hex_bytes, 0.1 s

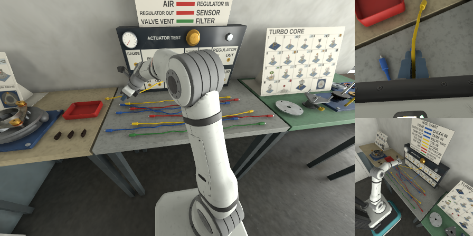R -304 382 564, -67 73 14, 20 0 98, 5. Base. Camera 1278, 0 69 72, 100 0 0

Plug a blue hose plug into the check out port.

800800800800800800FF2800800800
